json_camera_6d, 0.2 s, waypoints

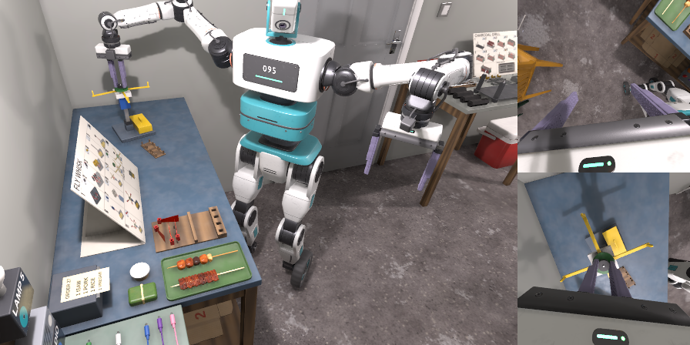R -601 -383 1497, -5 79 61, 100 4 3, 25. L 360 11 917, -5 80 60, -89 -31 33, 128. Base. Camera 871, 5 -79 -60
{"right": {"position": [-0.601, -0.383, 1.497], "rotation": [0.003, -0.610, 0.793, 0.999, 0.042, 0.029], "gripper": 0.025}, "left": {"position": [0.360, 0.011, 0.917], "rotation": [-0.448, 0.524, -0.725, -0.893, -0.305, 0.331], "gripper": 0.128}, "base": [0.000, 0.000, 0.000]}

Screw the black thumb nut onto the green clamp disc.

{"right": {"position": [-0.601, -0.381, 1.498], "rotation": [0.471, -0.521, 0.712, 0.881, 0.322, -0.348], "gripper": 0.000}, "left": {"position": [0.359, 0.010, 0.917], "rotation": [-0.447, 0.524, -0.725, -0.893, -0.305, 0.331], "gripper": 0.128}, "base": [0.000, 0.000, 0.000]}
